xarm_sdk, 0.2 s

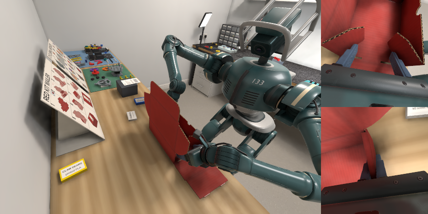R 500 -134 23, 44 -1 -90, -2 -100 0, 9. L 476 77 22, -2 -72 -69, -100 2 0, 79. Base. Camera 798 346 535, -43 -68 -59, -86 50 5
right.set_servo_cartesian([499.6, -134.0, 23.5, -180.0, -26.0, -1.0])
right.set_gripper_position(68)
left.set_servo_cartesian([476.0, 77.0, 21.7, 179.6, -46.2, -90.9])
left.set_gripper_position(610)
base.move(0.0, 0.0, 0.0)

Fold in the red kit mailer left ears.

right.set_servo_cartesian([501.2, -135.0, 18.4, -179.9, -27.1, -1.2])
right.set_gripper_position(4)
left.set_servo_cartesian([476.3, 64.0, 21.6, 180.1, -46.6, -91.2])
left.set_gripper_position(703)
base.move(0.1, -0.1, 0.0)
